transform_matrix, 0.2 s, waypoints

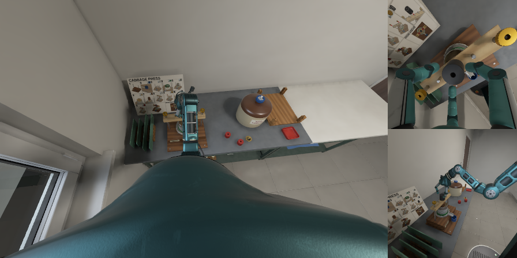R 604 -2 268, 22 2 -97, -91 -35 -22, 61, tips 0 -39 152, 33 19 152, -34 19 152. Base. Camera 96 -8 913, 49 -6 -87, -11 -99 0
matrix: 0.349 -0.910 0.225 0.604 -0.935 -0.353 0.022 -0.002 0.060 -0.218 -0.974 0.268; gripper: 0.061; thumb: 0.000 -0.039 0.152; index: 0.033 0.019 0.152; middle: -0.034 0.019 0.152
base: 0.000 0.000 0.000

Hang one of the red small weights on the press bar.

matrix: 0.307 -0.923 0.230 0.600 -0.950 -0.313 0.011 -0.018 0.062 -0.221 -0.973 0.293; gripper: 0.060; thumb: 0.000 -0.039 0.153; index: 0.033 0.019 0.153; middle: -0.033 0.019 0.152
